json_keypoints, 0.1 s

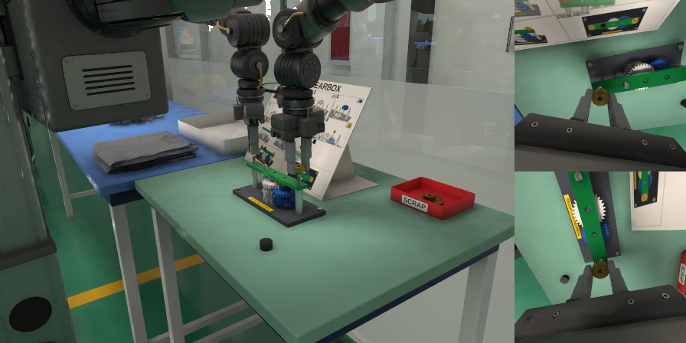R 438 -139 922, 0 0 -100, 100 -9 0, 28. L 456 51 924, 0 0 -100, -49 -87 0, 28. Base. Camera -143 -775 1220, 56 76 -33, 80 -60 -5
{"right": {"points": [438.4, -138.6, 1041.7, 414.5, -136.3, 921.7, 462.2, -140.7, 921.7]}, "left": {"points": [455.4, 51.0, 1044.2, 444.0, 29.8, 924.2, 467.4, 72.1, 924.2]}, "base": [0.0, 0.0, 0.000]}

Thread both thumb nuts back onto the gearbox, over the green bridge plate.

{"right": {"points": [438.6, -138.4, 1040.7, 428.5, -137.4, 920.7, 448.6, -139.2, 920.7]}, "left": {"points": [455.6, 51.2, 1043.2, 451.0, 42.3, 923.2, 460.7, 59.8, 923.2]}, "base": [0.2, 0.0, 0.000]}
